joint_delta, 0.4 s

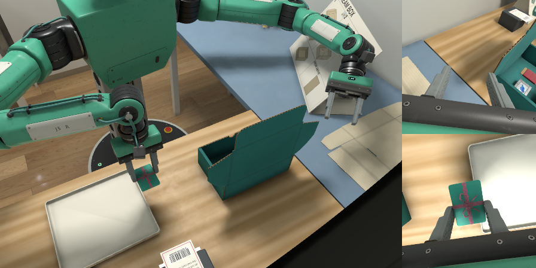R joints 99 48 -91 117 88 -91 76, 541 -205 918, 17 -3 -98, -14 -99 1, 49. L joints 75 58 -64 83 118 -52 -45, 741 305 982, 48 -73 -49, -84 -54 -3, 59. Torso joints 502. Base. Camera 1005 -369 1585, -54 40 -74, 59 81 1

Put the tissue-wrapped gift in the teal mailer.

R507323501385510498567497 L500500500501501500500500 B500500500
